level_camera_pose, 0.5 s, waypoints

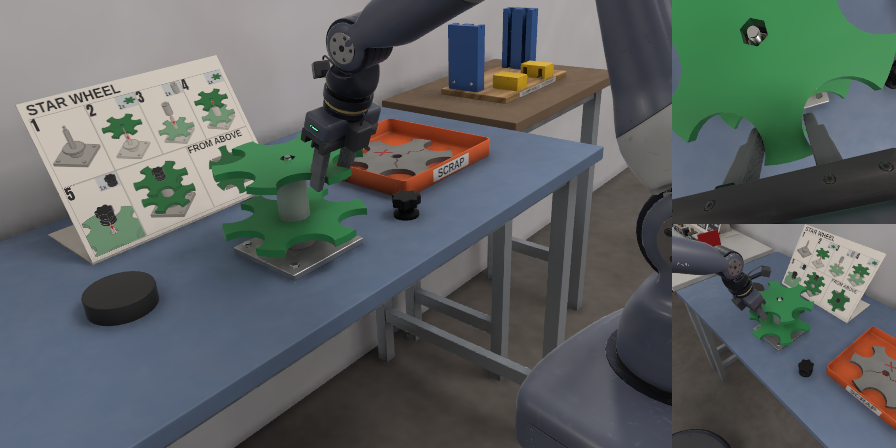R -40 364 924, -26 93 27, 71 0 70, 44. Base. Camera 519, -4 43 90, 100 9 0
R490591481474593527571500570044 B500500500

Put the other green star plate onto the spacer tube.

R490595481473592527571500571034
